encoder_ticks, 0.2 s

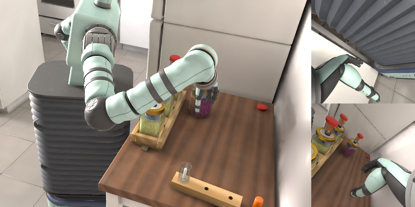R joints 11 77 36 100 -114 118 107, 404 -457 1026, 1 1 -100, 65 76 1, 59, tips 13 4 105, 18 73 106, 4 76 105. L joints -43 24 -6 97 96 -40 -96, 53 285 513, 0 0 -100, -65 76 0, 81, tips 13 10 103, 18 -89 104, 3 -89 105. Torso joints 183. Base. Camera 183 -1212 1521, 9 83 -55, 100 -5 8
2169,2928,2459,3188,755,3388,3260,59,13,4,105,18,73,106,4,76,105,1556,2318,1980,3150,3141,1593,955,81,13,10,103,18,-89,104,3,-89,105,183,0,0,2048

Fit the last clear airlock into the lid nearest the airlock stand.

2059,2906,2508,3123,759,3389,3109,55,13,5,105,18,72,106,4,73,105,1556,2318,1980,3150,3140,1594,956,81,13,10,103,18,-89,104,3,-89,105,183,0,0,2048
